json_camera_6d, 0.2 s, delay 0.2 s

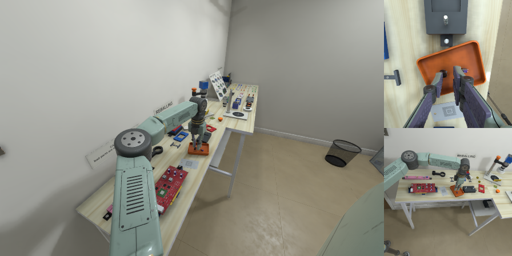R 28 97 763, 0 86 52, 90 22 -36, 19. Base. Camera 521, 0 -86 -52
{"arm": {"position": [0.028, 0.097, 0.763], "rotation": [0.425, -0.468, 0.775, 0.905, 0.219, -0.365], "gripper": 0.019}, "base": [0.000, 0.000, 0.000]}

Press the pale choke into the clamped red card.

{"arm": {"position": [-0.017, 0.081, 0.713], "rotation": [0.425, -0.468, 0.775, 0.905, 0.220, -0.364], "gripper": 0.019}, "base": [0.000, 0.000, 0.000]}
